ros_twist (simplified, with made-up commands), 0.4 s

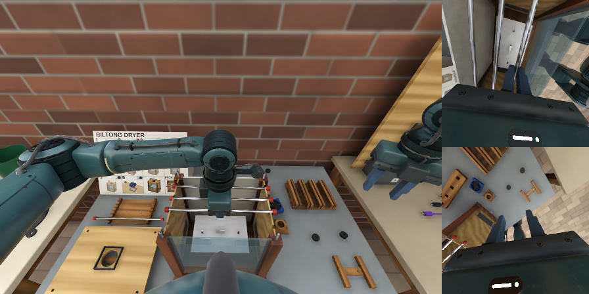R 374 -389 359, 0 0 -100, -48 -88 0, 44. L 358 3 290, 0 0 -100, -100 2 0, 7. Base. Head 0 40. Camera 114 0 712, 77 0 -64, 0 -100 0

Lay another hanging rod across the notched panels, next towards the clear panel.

right_twist: {linear: {x: 0.000, y: 0.000, z: 0.000}, angular: {x: 0.00, y: 0.00, z: 0.00}}
right_gripper: {position: 0.044}
left_twist: {linear: {x: -0.002, y: 0.000, z: -0.021}, angular: {x: 0.00, y: 0.00, z: 0.00}}
left_gripper: {position: 0.000}
cmd_vel: {linear: {x: 0.000, y: 0.000}, angular: {z: 0.000}}
head: {pan: 0.00, tilt: 0.00}
